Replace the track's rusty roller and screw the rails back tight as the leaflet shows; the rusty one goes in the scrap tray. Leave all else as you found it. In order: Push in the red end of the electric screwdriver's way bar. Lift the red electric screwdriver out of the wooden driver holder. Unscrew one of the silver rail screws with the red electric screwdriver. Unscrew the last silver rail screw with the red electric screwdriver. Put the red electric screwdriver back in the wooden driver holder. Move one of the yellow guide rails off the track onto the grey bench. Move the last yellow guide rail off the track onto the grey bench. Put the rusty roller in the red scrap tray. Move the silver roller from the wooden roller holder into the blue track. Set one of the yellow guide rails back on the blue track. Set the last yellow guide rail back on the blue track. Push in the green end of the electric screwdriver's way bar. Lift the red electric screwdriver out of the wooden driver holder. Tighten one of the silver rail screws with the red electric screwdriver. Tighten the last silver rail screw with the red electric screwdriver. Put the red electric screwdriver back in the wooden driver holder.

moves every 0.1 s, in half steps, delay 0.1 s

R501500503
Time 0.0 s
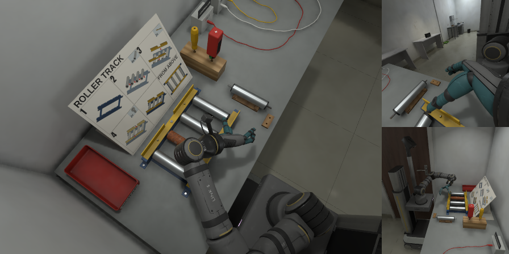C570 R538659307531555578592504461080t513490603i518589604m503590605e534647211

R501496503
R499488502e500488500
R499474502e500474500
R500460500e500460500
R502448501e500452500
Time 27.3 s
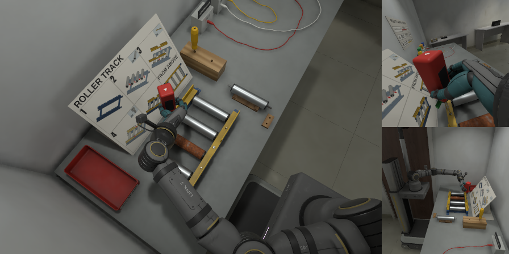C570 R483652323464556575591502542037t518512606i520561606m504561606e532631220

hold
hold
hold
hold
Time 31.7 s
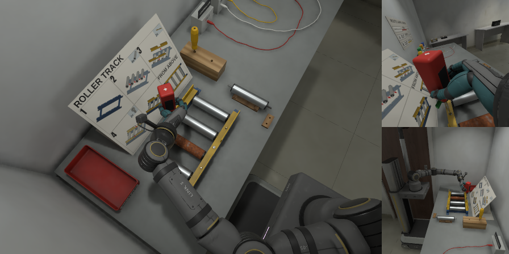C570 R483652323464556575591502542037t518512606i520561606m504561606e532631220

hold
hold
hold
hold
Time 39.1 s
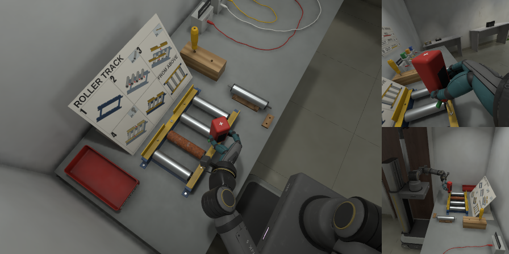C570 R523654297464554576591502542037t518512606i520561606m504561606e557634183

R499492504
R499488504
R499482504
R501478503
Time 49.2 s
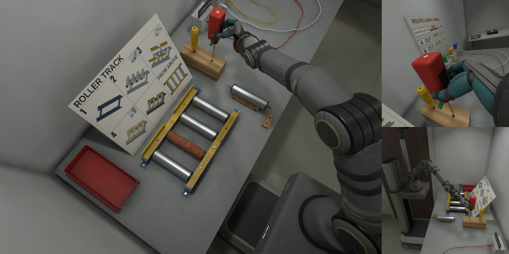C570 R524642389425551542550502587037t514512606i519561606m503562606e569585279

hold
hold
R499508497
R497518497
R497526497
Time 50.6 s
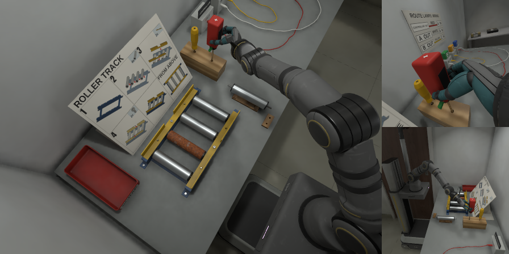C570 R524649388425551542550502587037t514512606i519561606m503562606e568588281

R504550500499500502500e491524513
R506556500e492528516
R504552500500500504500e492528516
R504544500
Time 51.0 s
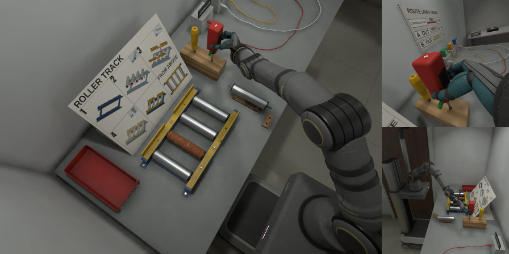C570 R524657388425551542550502587037t514512606i519561606m503562606e566592283

R503526499
R503512499
hold
hold
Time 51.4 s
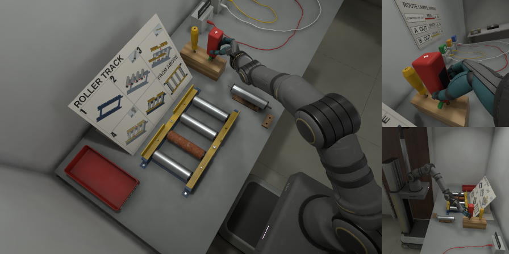C570 R525663388424549542550503587037t514512606i519561606m503562606e566595284

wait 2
Rt501514499i500494500m500495499
R500498500t500502500i500506501m501503500
Rt499487500i501520501m501516501
Rt499479497i501525498m501521500
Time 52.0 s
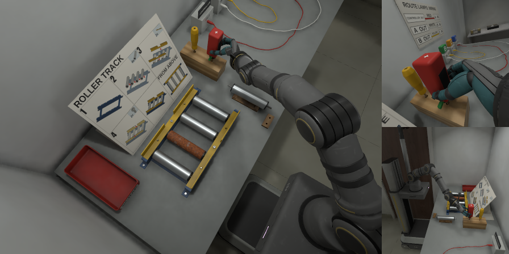C570 R525663388424549542550503587038t514512606i519563607m503563606e566595285

Rt499480497m502523499
Ri500510497m502514498
hold
hold
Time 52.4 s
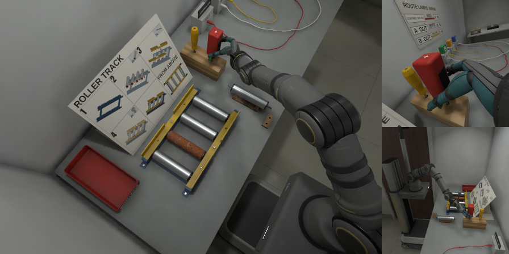C570 R525663388424549542550503587080t513492604i520587605m505587606e566595285

Ri500501500
R501500498t500501501i500498501m500499500
R515498489t500507501i500493501m500493500
R535496477t500512501i500489501m500488500
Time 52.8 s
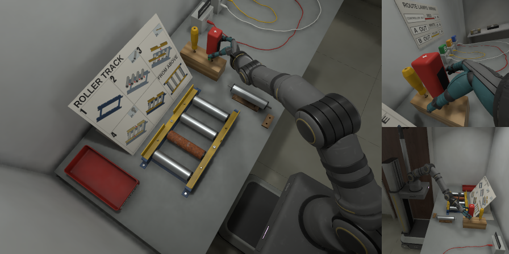C570 R525663388424549542550503587080t512490603i520589604m506589605e566595285

R560492457501494498500t500512501i500490500m500489500
R576488435502488494500i500494499m500488500
R572490419504478491500t500505499i500493499m500488500
R554494411506468485500t500503499i500490500m500488500
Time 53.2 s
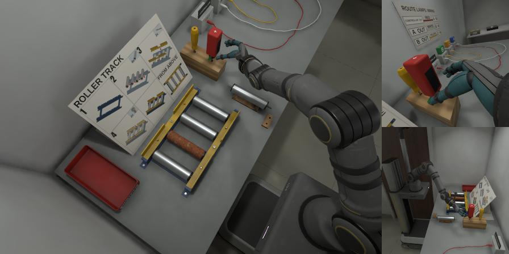C570 R533662382424550541548502588060t512503606i520576606m506576605e571588283

R529502413507460481500t500507499i500489500m500488500
R510508418508456479500t500509500i500489500m500495500e526472482
R500512423510454480500t500509500i500495500m500494500
R494514427510454480500t500510500i500494500
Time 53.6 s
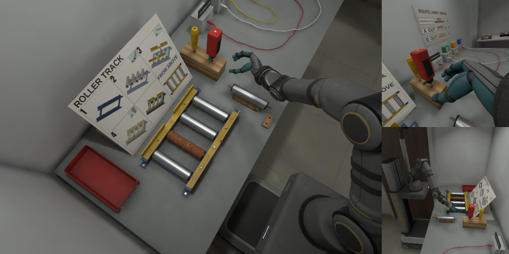C570 R540661367422556527529494595040t512510605i520564606m506562606e579580278

R491516430510454480500t501504499i500496499m500495499
R490514432508454479500t500500499i500498500m500499500
R488514431508454479500t500503500i500499500
R488514431508456479500t501512498i500495499m500495498
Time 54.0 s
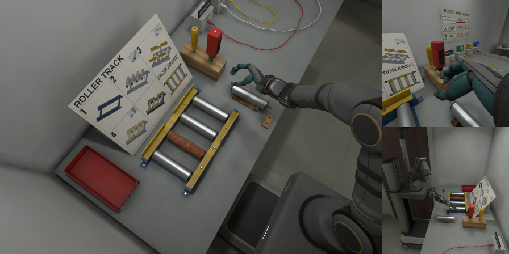C570 R539664354424564510502486599028t513517604i520558605m506558605e580577277

R487514433510456480500t500501500i500499500m499500500
R488514431510456480500t500500501m500501500
R488514431510454480500t499497501
R488514431508456479500
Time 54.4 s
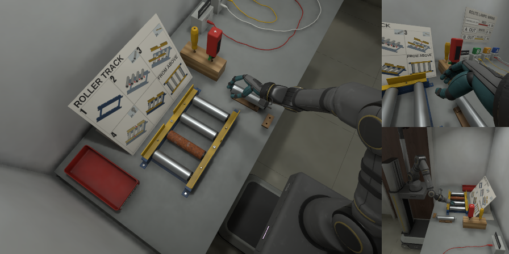C570 R537667340433574494471482594024t513520605i520557605m505557605e581575274

R487514433508456479500
R487514433508456479500
R487514433510456480500
R486514430510456480500
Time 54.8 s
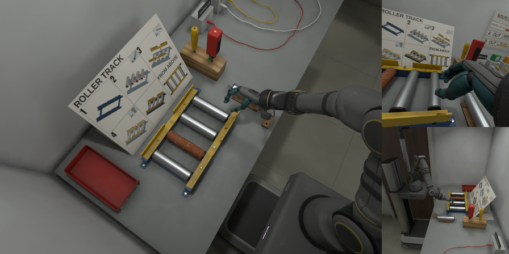C570 R535670329444581483449482584025t512520605i520558605m506558605e581574272

R486514430509456482500
R486514430507456481500
R488514437507460481500
R490512447506466483500
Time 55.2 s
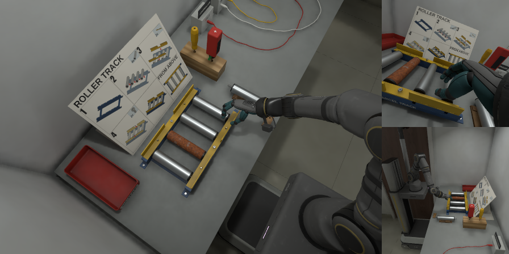C570 R533673317460588476427485566025t512520605i520558605m506558605e580572269

R492508460505474487500
R494506470503482493500
R496504481502488494500
R498502489501492496500
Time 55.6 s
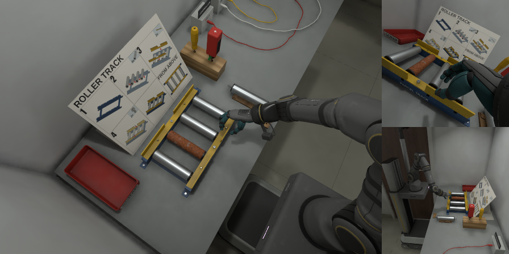C570 R532674309472592473415489552025t512520605i520558605m506558605e579571267

R498500493
R498500495501496498500
R499500497
hold
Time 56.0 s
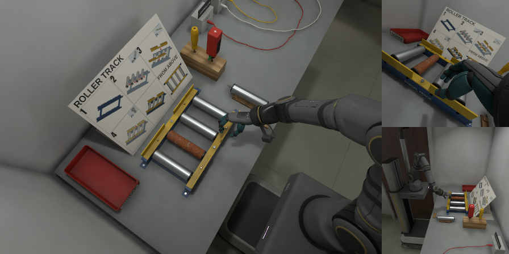C570 R532675307474593472413490549025t512520605i520558605m506558605e579571266

hold
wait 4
R497518497t500502500i500499500
R492538493t501508498i500497499m500497499
R489550489t500502500i500498500m500498500
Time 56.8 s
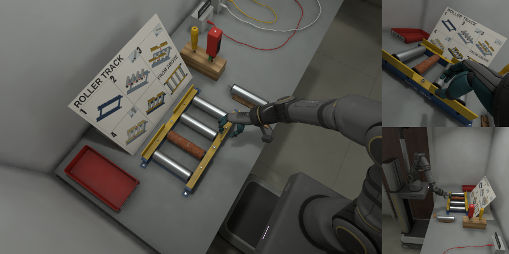C570 R532675307475593473413491548024t512521605i520558605m506558605e579571267

R487548489t500505499i500498500m500498500
R490532492t501511497i500495499m500496499
Rt500498500i501500500m500500501
hold
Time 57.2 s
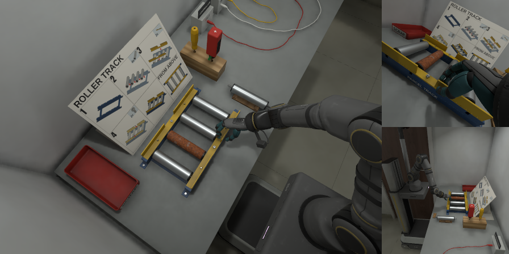C570 R530683305475593472413491548014t513528603i520554605m506555605e576575271

Ri500503501
hold
Rt500501501i500498500m500496500
Rt500504501i500494500m500494500
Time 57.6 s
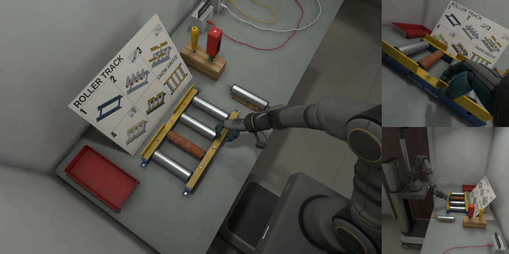C570 R530684305475593472413491548020t513523604i520556605m506556606e575575271

Rm500494500
Rt500506500i500494500m500494500
Rt500506500i500494500m500494500
Rt500506500i500494500m500494500
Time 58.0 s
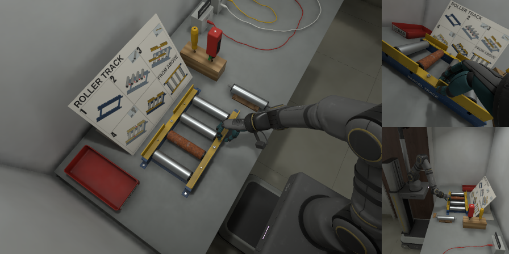C570 R530684305475593472413491548008t513528605i520549606m506548606e575575271

Rt500506499i500499499m500494499
Rm500498499
Rt501513495i498493497m499493496
Rt503524489i497486495m498488493
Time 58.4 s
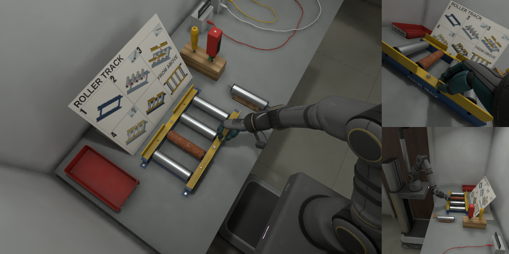C570 R530684305475593472413491548001t513532605i520547605m506545606e575575271

Rt504531482i496482492m498483489
hold
Rt504530483
Ri497483492m499484490
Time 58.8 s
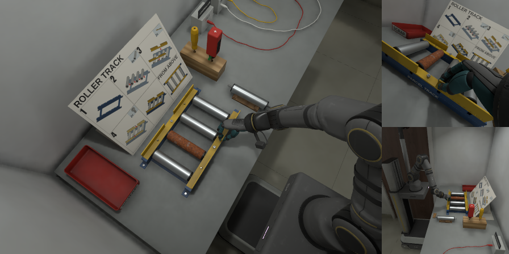C570 R530684305475593472413491548000t513534604i519545605m505544605e575575271

hold
hold
Rt505529484
Rt505529483
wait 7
R500496500
R500494500
R501490498
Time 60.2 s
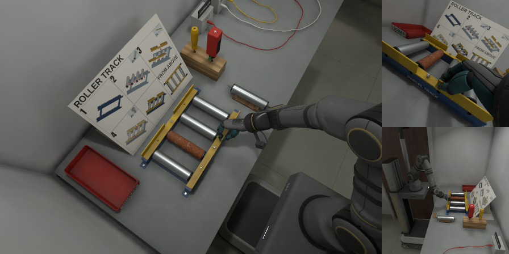C570 R530684305475593472413491548000t513534604i520545605m505544605e575575271

R501488498
R501484498
R501480498
R498478499497500501500
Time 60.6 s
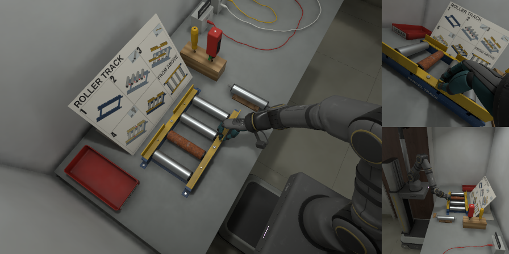C570 R530682304475593472413491548000t514534604i520545605m505544605e576574270

R498478499494500504500
R500478500491500507500
R502480501488500508500
R501486503486500508500
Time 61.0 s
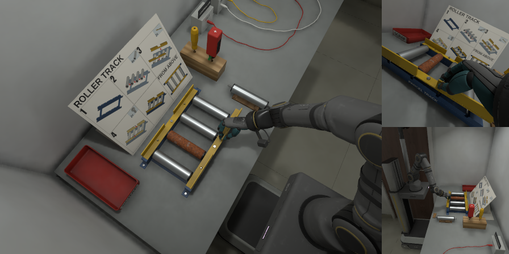C570 R529678304472591469413490549000t514534604i520546606m505544605e577573269

R501490503486500508500
R499492502
R499494502494500504500
hold
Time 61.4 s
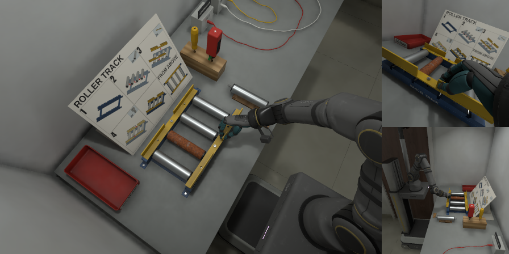C570 R530677304469588464414490549000t514534604i520546606m505543605e578573270

hold
hold
hold
hold
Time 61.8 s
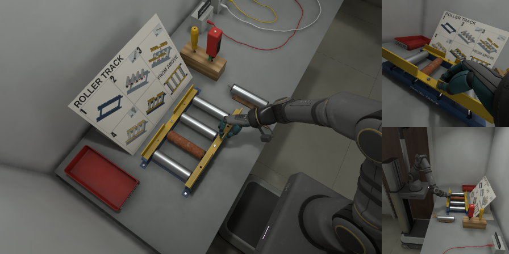C570 R529676304468587463414490549000t514534604i520546606m505543605e578574270

R503498499
R505498498
R511498494501498503500
R519498490500496504500
